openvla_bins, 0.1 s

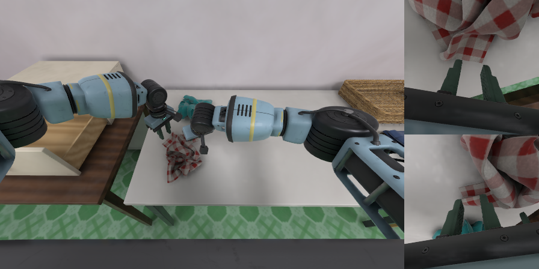R -31 10 621, -18 29 94, -91 32 -27, 28. L -164 -4 629, -1 64 77, -60 61 -52, 32. Base. Head 0 50. Camera 544, 0 -64 -77

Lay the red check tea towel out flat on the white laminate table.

126 131 134 128 128 128 64 128 133 133 128 128 128 74 128 128 128 128 128
